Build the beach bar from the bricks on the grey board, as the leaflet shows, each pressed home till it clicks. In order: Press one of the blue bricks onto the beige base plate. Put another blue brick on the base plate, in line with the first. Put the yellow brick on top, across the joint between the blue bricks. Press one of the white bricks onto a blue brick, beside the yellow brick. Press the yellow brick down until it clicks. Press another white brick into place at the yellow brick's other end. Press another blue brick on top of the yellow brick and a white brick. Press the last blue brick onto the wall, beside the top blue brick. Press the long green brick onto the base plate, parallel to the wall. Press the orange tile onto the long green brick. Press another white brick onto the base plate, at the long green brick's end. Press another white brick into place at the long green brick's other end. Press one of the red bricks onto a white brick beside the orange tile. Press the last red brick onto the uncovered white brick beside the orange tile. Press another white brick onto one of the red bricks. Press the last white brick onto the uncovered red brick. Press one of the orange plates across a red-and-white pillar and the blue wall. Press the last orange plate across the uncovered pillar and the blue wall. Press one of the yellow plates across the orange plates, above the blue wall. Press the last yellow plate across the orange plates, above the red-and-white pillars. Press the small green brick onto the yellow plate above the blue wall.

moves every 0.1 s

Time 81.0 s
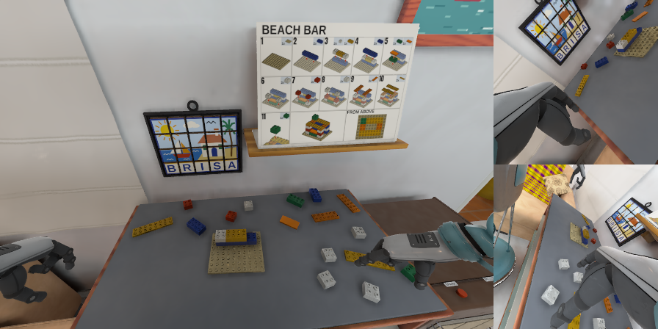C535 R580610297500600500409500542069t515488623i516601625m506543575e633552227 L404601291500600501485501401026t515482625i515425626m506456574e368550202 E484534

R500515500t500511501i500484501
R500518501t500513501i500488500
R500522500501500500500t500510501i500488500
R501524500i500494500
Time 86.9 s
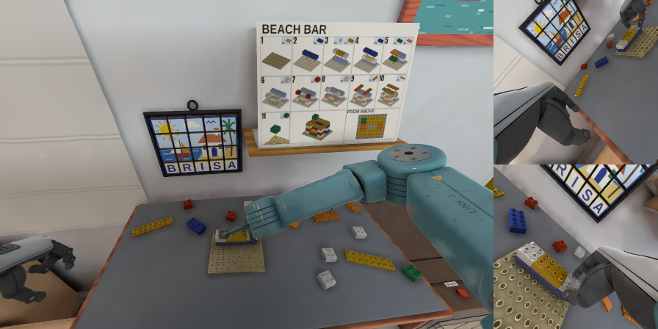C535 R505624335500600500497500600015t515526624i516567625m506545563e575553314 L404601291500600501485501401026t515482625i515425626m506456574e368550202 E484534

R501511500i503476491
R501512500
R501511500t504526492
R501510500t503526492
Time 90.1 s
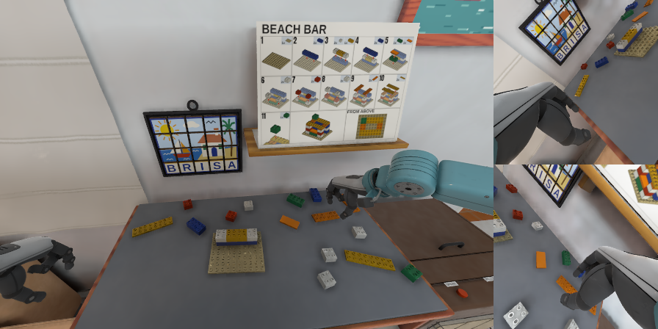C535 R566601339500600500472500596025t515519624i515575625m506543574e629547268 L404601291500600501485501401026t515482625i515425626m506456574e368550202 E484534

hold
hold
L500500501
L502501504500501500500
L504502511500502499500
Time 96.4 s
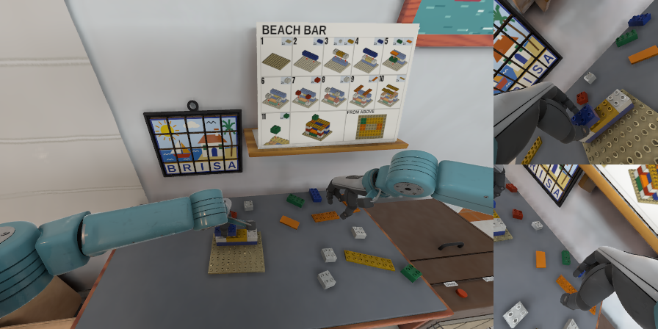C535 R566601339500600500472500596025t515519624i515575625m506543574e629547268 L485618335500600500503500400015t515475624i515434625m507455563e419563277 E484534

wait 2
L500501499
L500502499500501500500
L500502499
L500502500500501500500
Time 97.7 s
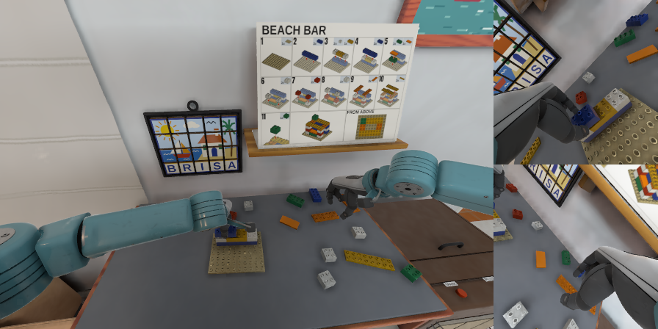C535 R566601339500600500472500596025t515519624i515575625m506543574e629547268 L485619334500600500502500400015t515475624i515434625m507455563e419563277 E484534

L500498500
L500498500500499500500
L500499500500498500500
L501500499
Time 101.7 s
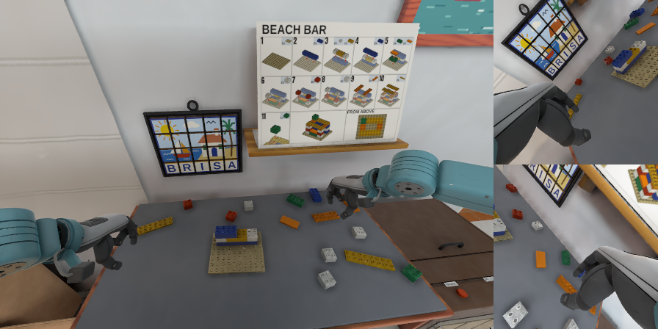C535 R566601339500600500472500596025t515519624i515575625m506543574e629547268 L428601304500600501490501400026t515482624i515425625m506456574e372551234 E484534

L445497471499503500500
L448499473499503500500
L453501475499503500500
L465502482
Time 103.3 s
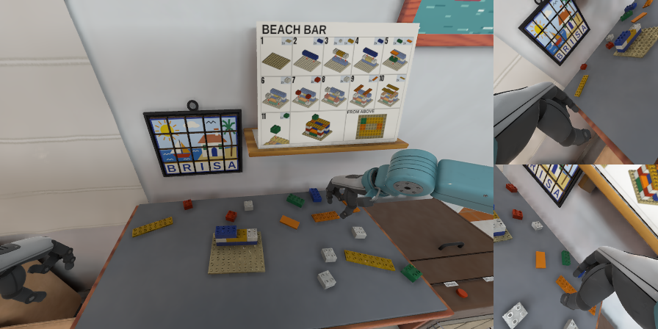C535 R566601339501600500472500596025t515519624i515575625m506543574e629547269 L404601291500600500485500401026t515482624i515425625m506456574e368548202 E484534

R498499501501499499500
R498499500
R497499500500499499500
R497499501500498499500
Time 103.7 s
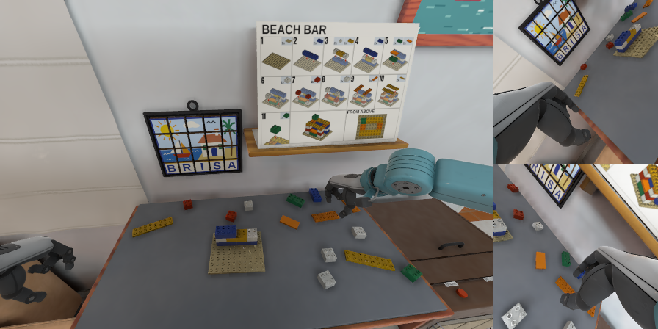C535 R565600339502600501470500596025t515519624i515575625m506543574e629546270 L404601291500600500485500401026t515482624i515425625m506456574e368548202 E484534

R497499501e498501502
R496499501500499500500e498501502
R496500500500499500500e498501503
R496500500500499500500e498500502
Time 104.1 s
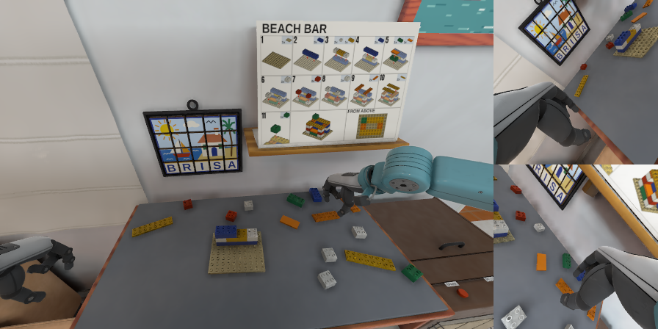C535 R564599339502600501468500595025t515519624i515575625m506543574e628546271 L404600291500600500485500401026t515482624i515425625m506456574e368548202 E484534

R496500500500499500500e498501502
R497500500500499500500e498501502
R497500500e499501501
R498500500500500501500e499501500
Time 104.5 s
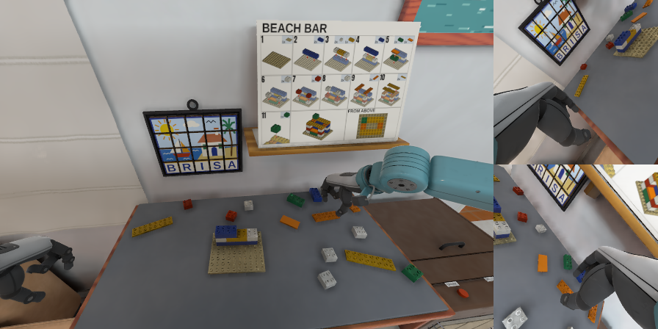C535 R563599339502600501467500595025t515519624i515575625m506543574e628546272 L404600291500600500485500401026t515482624i515425625m506456574e368548201 E484534

R499501500e500501499
Re500501498
R501501499e500501498
R502501499499501501500e501501497
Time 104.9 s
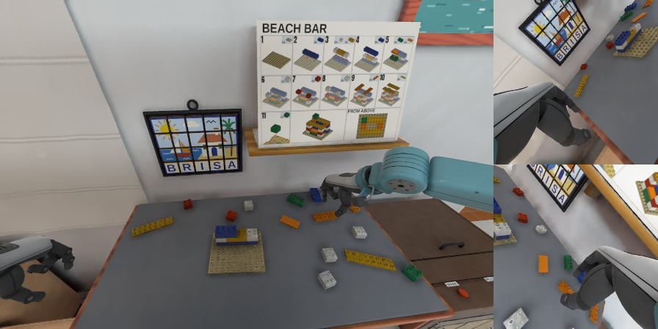C535 R562600339502600501467499595025t515519624i515575625m506543574e628547271 L404600291500600500485500401026t515482624i515425625m506456574e368548201 E484534

R503501499e501500496
R504501500500502501500e501500496
R505501499e501500496
R505501499500501500500e501500496
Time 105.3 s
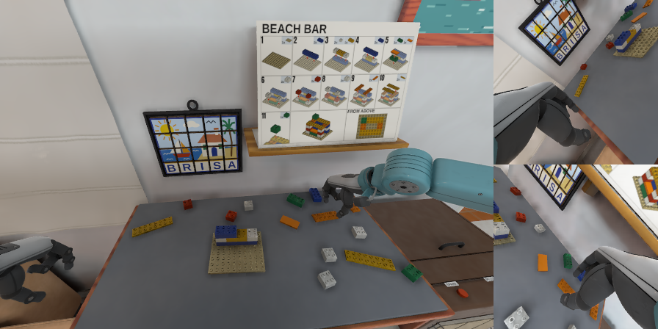C535 R564600339500600501470499595025t515519624i515575625m506543574e629547270 L404600291500600500485500401026t515482624i515425625m506456574e368548202 E484534

R504500500499501500500e501499497
R504500500499502500500e501499497
R504501499e500534495
R504501499500501500500e500535494
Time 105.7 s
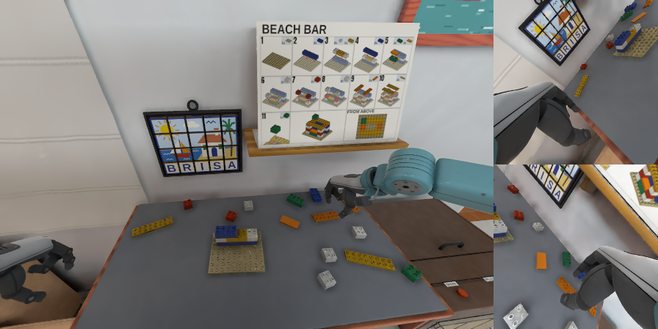C535 R565600339501600500471500596025t515519624i515575625m506543574e629547270 L404601291500600500485500401026t515482624i515425625m506456574e368548202 E484534

Re501534492
R511502498
R515503498
hold
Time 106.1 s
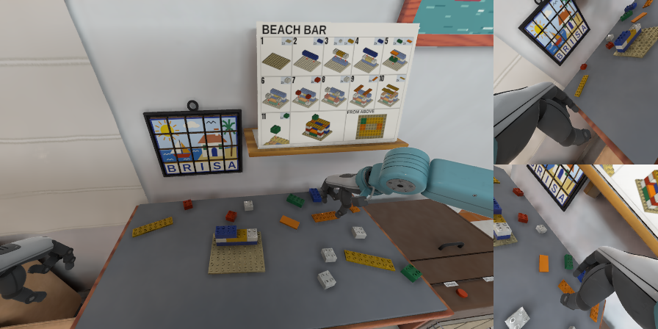C535 R562600339501600500468500595025t515519624i515575625m506543574e628552271 L404601291500600500485500401026t515482624i515425625m506456574e368548202 E484534

hold
hold
hold
R500500504501505501500t500498500i501503500
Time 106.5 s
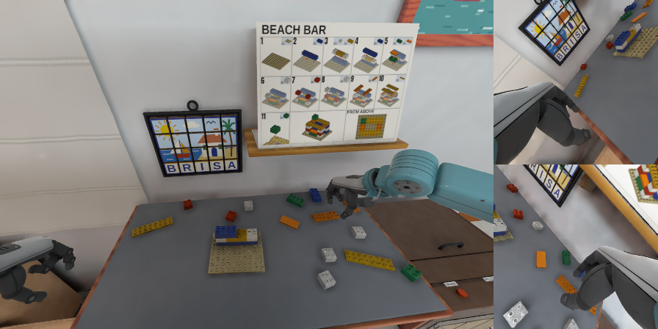C535 R566601339500600500472500596025t515519624i515575625m506543574e629555268 L404601291500600500485500401026t515482624i515425625m506456574e368548202 E484534

R501502508500510503500t500495500i501506500
R503504515500517505500i500505500
R504505521500523507500t500496500
R504507525501528509500
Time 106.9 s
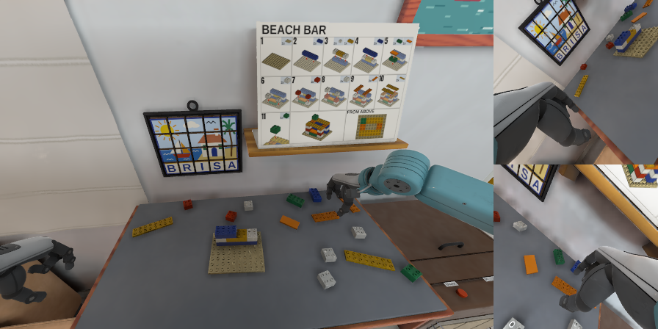C535 R567602345493600501494499600032t515514624i515580625m506543574e626565271 L404601291500600500485500401026t515482624i515425625m506456574e368548202 E484534

R505509526503531510500
R505511526504532510500
R505512526504532509500
R505512527505531509500
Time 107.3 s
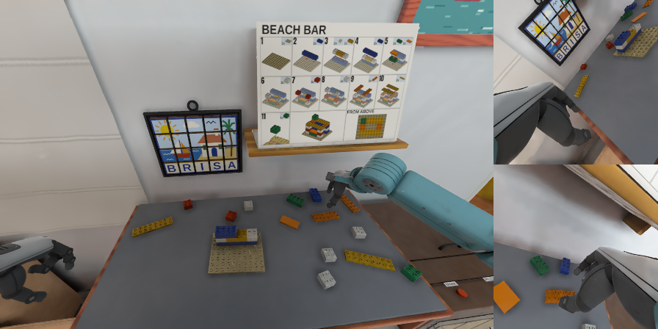C535 R569607356481598511539498592033t515514624i515580625m506543574e617579276 L404601291500600500485500401026t515482624i515425625m506456574e368548202 E484534

R504514527507531509500
R504515526508532509500
R504516526508532508500
R503517526508532507500
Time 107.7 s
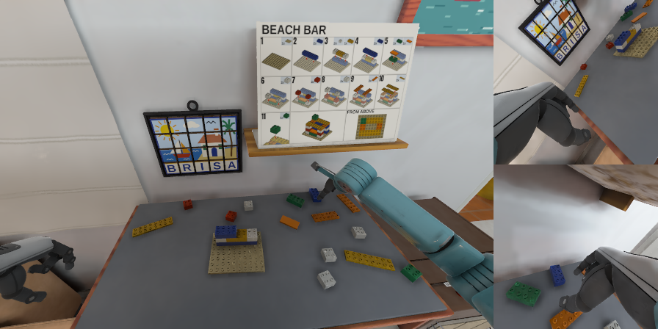C535 R570612368478593530576497565033t515513624i515580625m506543574e605590281 L404601291500600500485500401026t515482624i515425625m506456574e368548202 E484534

R503518526508532506500
R502519526509532505500
R502519526509531504500e460509519
R502518524507528503500
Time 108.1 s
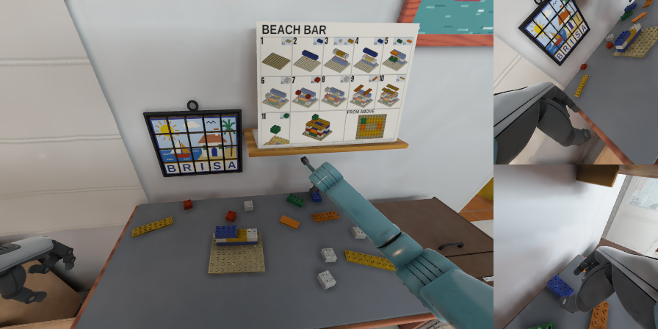C535 R572620379488587549597499525033t515513624i515580625m506543574e588597288 L404601291500600500485500401026t515482624i515425625m506456574e368548202 E484534

R502516520504524502500
R501513513501516500500
R500508507499508499500
R500504503499503500500
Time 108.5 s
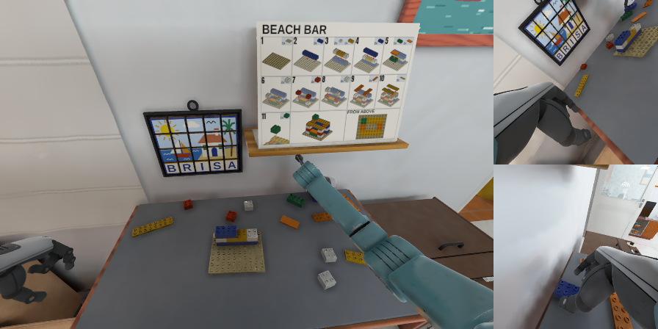C535 R573625385499585552600500501033t515513624i515580625m506543574e577596295 L404601291500600500485500401026t515482624i515425625m506456574e368548202 E484534

hold
R500500500500500500500
hold
hold
R500505499t500506500i500495500
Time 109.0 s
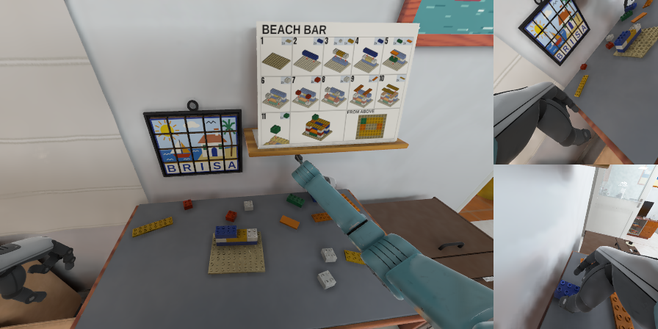C535 R573625386500585552600500499033t515514624i515580625m506543574e576596295 L404601291500600500485500401026t515482624i515425625m506456574e368548202 E484534

R499510498
R499512498t500506500i500495500
R499511499500499500500t500504500i500495500
R500509500t500504500i500496500
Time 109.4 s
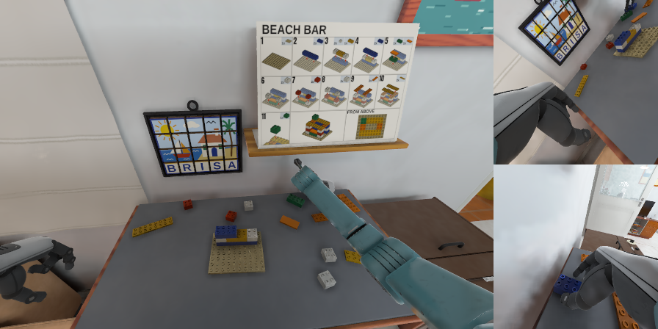C535 R572629385500585552600500500024t515520624i515574625m506543574e576597294 L404601291500600500485500401026t515482624i515425625m506456574e368548202 E484534

R500506500t500504500i500496500
Rt500504500i500496500
Rt500504500i500496500
Rt500504500i500496500
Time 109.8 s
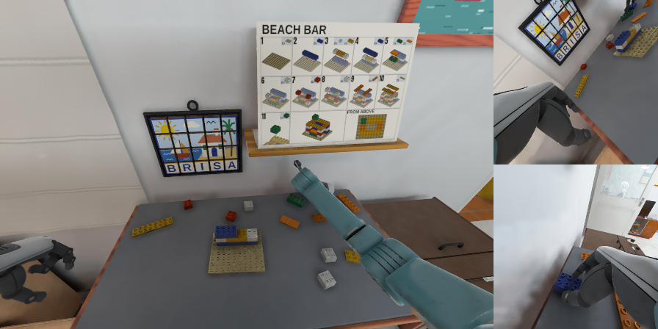C535 R572631385500585552600500500017t515524625i515569625m506543574e576597294 L404601291500600500485500401026t515482624i515425625m506456574e368548202 E484534

Rt500505500i500496500
Rt500503499
Rt501511497i502489497m500500498
R499496499500499500500t502518495i503482495m500500497
R495492496500497500500t502520494i503480494m500500497
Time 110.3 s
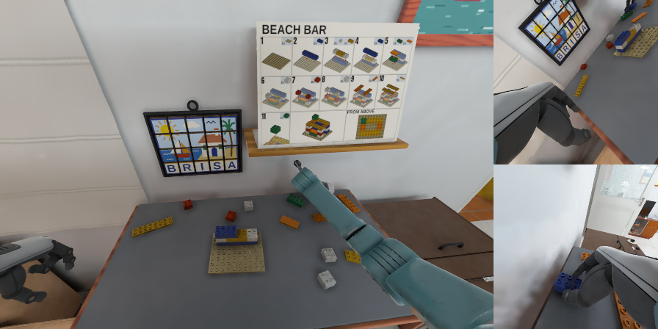C535 R572630385500585552600500501014t516526624i516568625m506543572e576597293 L404601291500600500485500401026t515482624i515425625m506456574e368548202 E484534

R487485490500491500500t501521494i502480494m500500497
R476481482500484500500m500500497
R465480474500476500500m500500497e524506483
R457483467500470500500m500500497
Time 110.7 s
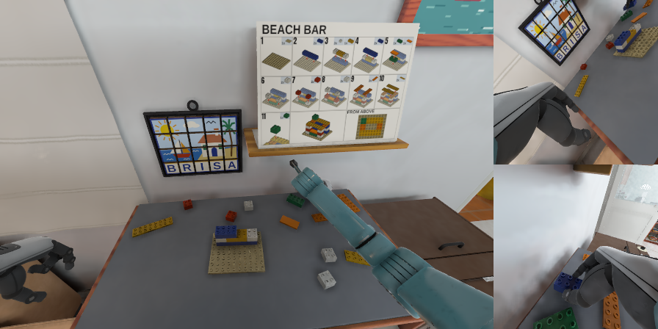C535 R563623378489585551598500522014t515527624i515567625m507543569e582600289 L404601291500600500485500401026t515482624i515425625m506456574e368548202 E484534

R453486465499467500500
R450489464499466500500t502520494m500500497
R450491464500465500500e518500488
R450491464500465500500m500500497e517497491
